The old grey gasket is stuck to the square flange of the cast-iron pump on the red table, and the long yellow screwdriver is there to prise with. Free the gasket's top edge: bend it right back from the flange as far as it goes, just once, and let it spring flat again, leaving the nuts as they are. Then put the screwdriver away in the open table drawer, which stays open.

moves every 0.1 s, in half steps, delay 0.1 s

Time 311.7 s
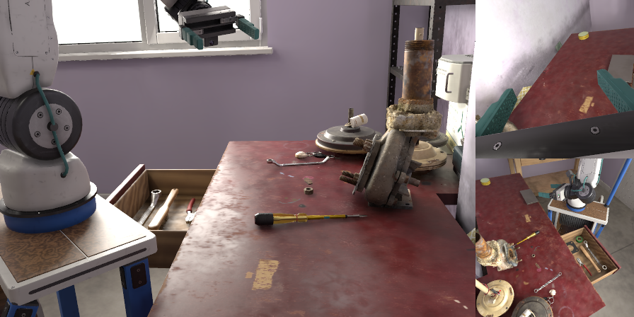C518 R494514481544528414410509457110

hold
R507508495508502499500
R518520491520504501500
R529534486536502498500
R534544484553502493500
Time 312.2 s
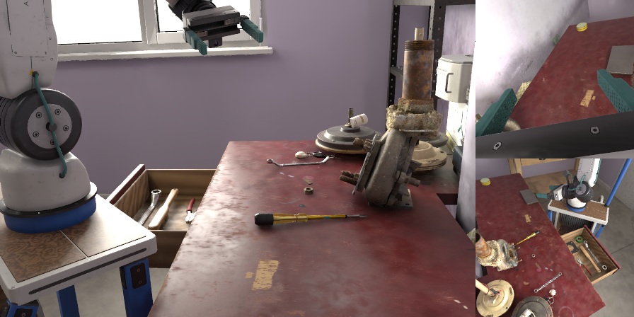C518 R497518480542536417409514460110

R536548483563504491500
R536552487567504490460
R536554492566508486460
R534556494565512484460
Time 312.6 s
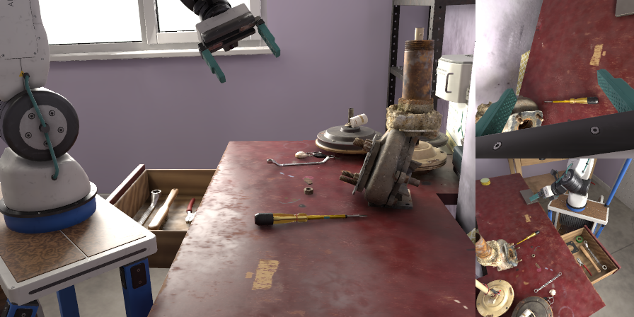C518 R505529476544568441410537476110

R533558495565516484500
R531558496565518484500
R530562499563522485500
R528566499561528486500
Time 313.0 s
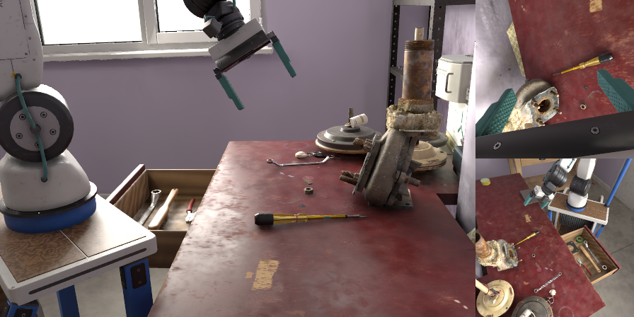C518 R512540476547583469414551505110

R528570499559532486461
R526572500557536487500
R523574504556538490500
R520578502553542491500
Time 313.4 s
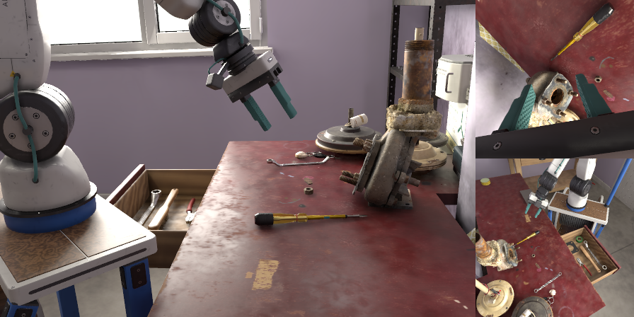C518 R519558476553585498429545554057

R518580501548546495500
R515582505544548497500
R512584504540550499500
R509586501537554500500
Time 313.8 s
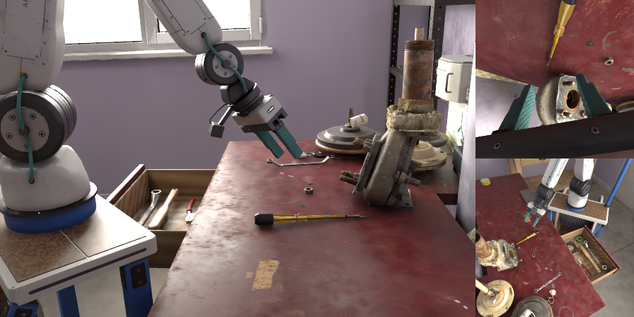C518 R523576476557582509456521587057

R507580501532550500500
R509566501523540499500
R506544500513526499500
R502520499504510500500
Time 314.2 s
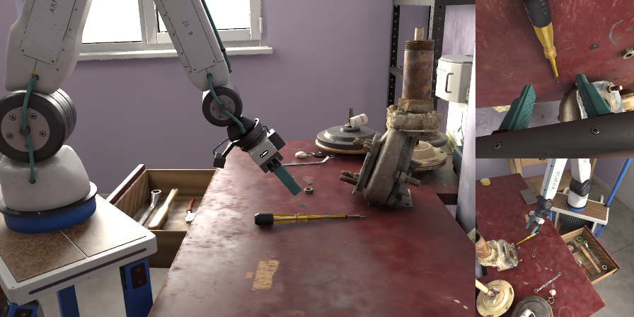C518 R525592476560580506489501599057

R500502500
hold
hold
R509526501
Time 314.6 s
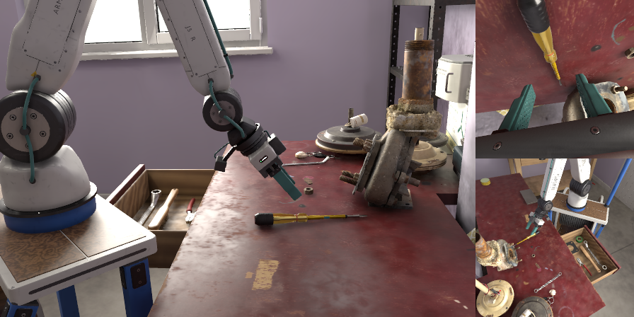C518 R525593476560580505491500600057

R515550500
R515554500
R513544499
R511534500
